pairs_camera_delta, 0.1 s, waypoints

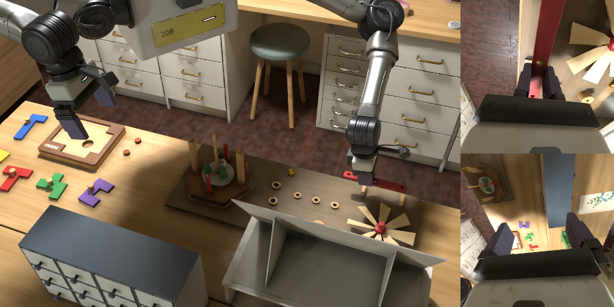R -270 -73 962, 24 75 62, -34 66 -66, 94. L 385 68 1390, 22 73 65, -38 68 -63, 23. Base. Camera 1149, -5 -70 -72

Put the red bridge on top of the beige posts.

R: position x=+0 y=+0 z=+0 | L: position x=-72 y=-32 z=-11 rotation rx=+0.2 ry=+0.0 rz=+0.8 grip=-4 | base forward=+0 left=+0 turn_left=+0.0
